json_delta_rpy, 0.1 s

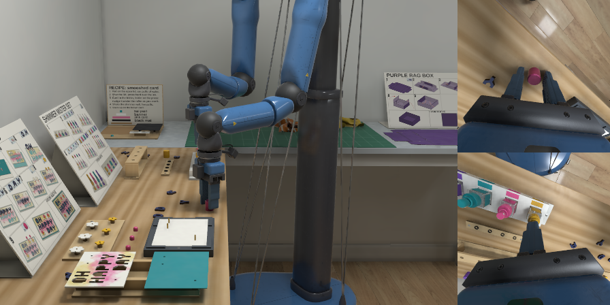R 349 -31 125, 0 0 -100, -6 100 0, 0. L 470 299 24, 0 0 -100, -6 100 0, 38. Base. Camera 1121 1676 536, -45 -86 -23, -89 46 1

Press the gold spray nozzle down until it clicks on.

{"right": {"position": {"x": 0.1, "y": 0.1, "z": -3.2}}}
